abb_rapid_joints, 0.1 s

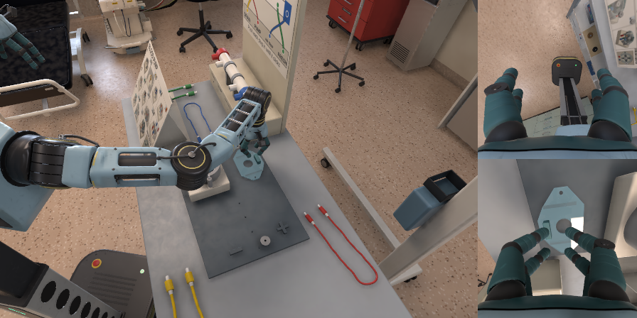R joints 39 74 -33 61 -104 91 47, 424 -616 90, -2 2 -100, -42 91 3, 22, tips 18 -19 131, 19 19 131, -19 19 131, -19 -20 131. L joints 105 36 -72 94 -75 114 -26, 446 137 356, 0 0 -100, 0 -100 0, 112, tips 19 66 131, 19 -66 131, -19 -66 131, -19 66 131. Torso joints 738. Base. Camera -233 -677 848, 62 10 -78, 16 -99 0
T_ROB_R: MoveAbsJ [39.3,73.6,-33.3,61.3,-103.8,91.4,46.5], vmax, fine, tool0;
T_ROB_R: g_MoveTo 22.4;
T_ROB_R: Set_thumb [18.3,-19.5,131.2];
T_ROB_R: Set_index [18.6,19.2,131.1];
T_ROB_R: Set_middle [-18.6,19.4,131.0];
T_ROB_R: Set_ring [-18.6,-19.5,131.1];
T_ROB_L: MoveAbsJ [104.7,35.6,-72.5,94.5,-74.8,114.4,-25.9], vmax, fine, tool0;
T_ROB_L: g_MoveTo 111.7;
T_ROB_L: Set_thumb [18.6,66.1,131.0];
T_ROB_L: Set_index [18.6,-66.1,131.0];
T_ROB_L: Set_middle [-18.6,-66.1,131.0];
T_ROB_L: Set_ring [-18.6,66.2,131.0];
Set_torso [737.6];
Set_base [0.0,0.0,0.0];

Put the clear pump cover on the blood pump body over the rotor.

T_ROB_R: MoveAbsJ [42.8,69.1,-34.7,52.8,-108.1,88.9,35.8], vmax, fine, tool0;
T_ROB_R: g_MoveTo 22.7;
T_ROB_R: Set_thumb [18.3,-19.6,131.3];
T_ROB_R: Set_index [18.6,19.4,131.2];
T_ROB_R: Set_middle [-18.6,19.7,131.1];
T_ROB_R: Set_ring [-18.6,-20.0,131.0];
T_ROB_L: MoveAbsJ [104.7,35.6,-72.5,94.5,-74.8,114.5,-25.9], vmax, fine, tool0;
